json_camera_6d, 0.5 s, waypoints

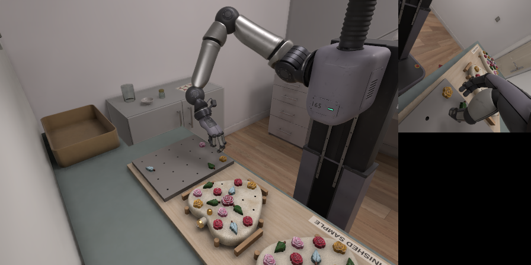R 62 52 856, 5 87 50, 59 38 -71, 35, tips 13 15 105, 20 63 105, 5 63 105, -9 34 55. Base. Camera 569, -5 -86 -51
{"arm": {"position": [0.062, 0.052, 0.856], "rotation": [0.806, -0.330, 0.492, 0.590, 0.376, -0.714], "gripper": 0.035, "thumb": [0.013, 0.015, 0.105], "index": [0.020, 0.063, 0.105], "middle": [0.005, 0.063, 0.105], "ring": [-0.009, 0.034, 0.055]}, "base": [0.000, 0.000, 0.000]}

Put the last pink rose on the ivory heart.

{"arm": {"position": [0.013, 0.026, 0.944], "rotation": [0.685, -0.394, 0.612, 0.727, 0.316, -0.610], "gripper": 0.035, "thumb": [0.013, 0.015, 0.104], "index": [0.020, 0.063, 0.105], "middle": [0.005, 0.063, 0.105], "ring": [-0.009, 0.034, 0.055]}, "base": [0.000, 0.000, 0.000]}
